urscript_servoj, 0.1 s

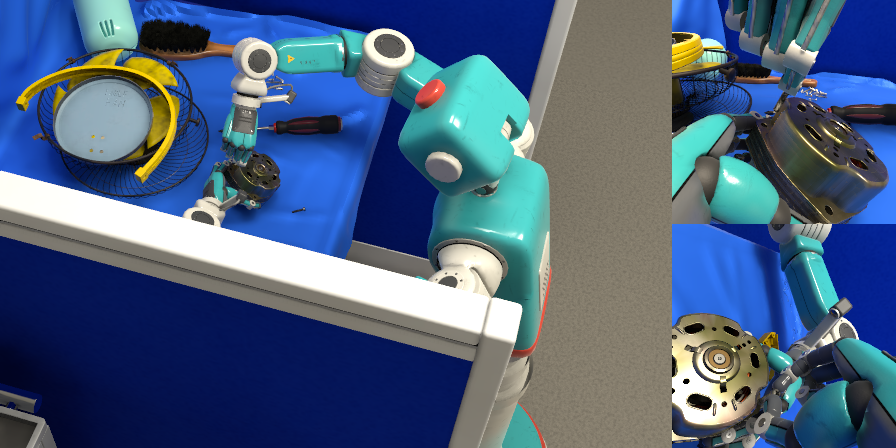R joints 110 27 -88 58 -50 76 98, 456 -54 91, 21 14 -97, -29 95 7, 0, tips 11 22 72, 12 35 73, 4 29 44, -6 27 40, -14 27 36. L joints 73 4 -29 45 94 -78 -11, 445 -48 41, -53 -65 -54, -71 69 -14, 63, tips 10 12 79, 14 -75 79, 3 -75 81, -9 -73 79, -19 -67 69. Torso joints 164. Camera 67 981 1457, 12 -57 -81, -96 -27 4
servoj([1.9143, 0.4697, -1.5417, 1.0049, -0.8657, 1.3297, 1.7066]) # right
rq_move(255) # right
set_thumb([0.011, 0.022, 0.072]) # right
set_index([0.012, 0.035, 0.073]) # right
set_middle([0.004, 0.029, 0.044]) # right
set_ring([-0.006, 0.027, 0.040]) # right
set_little([-0.014, 0.027, 0.036]) # right
servoj([1.2802, 0.0656, -0.5093, 0.7796, 1.6381, -1.3564, -0.1853]) # left
rq_move(0) # left
set_thumb([0.010, 0.012, 0.079]) # left
set_index([0.014, -0.075, 0.079]) # left
set_middle([0.003, -0.075, 0.081]) # left
set_ring([-0.009, -0.073, 0.079]) # left
set_little([-0.019, -0.067, 0.069]) # left
set_torso([0.164])

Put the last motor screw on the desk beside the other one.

servoj([1.9373, 0.4961, -1.5379, 1.0530, -0.8629, 1.3326, 1.7393]) # right
set_thumb([0.012, 0.024, 0.071]) # right
set_index([0.014, 0.031, 0.071]) # right
set_middle([0.004, 0.029, 0.045]) # right
set_ring([-0.007, 0.027, 0.040]) # right
servoj([1.2797, 0.0655, -0.5099, 0.7800, 1.6375, -1.3564, -0.1843]) # left
rq_move(5) # left
set_thumb([0.009, 0.008, 0.080]) # left
set_index([0.012, -0.070, 0.081]) # left
set_middle([0.003, -0.070, 0.081]) # left
set_ring([-0.007, -0.069, 0.080]) # left
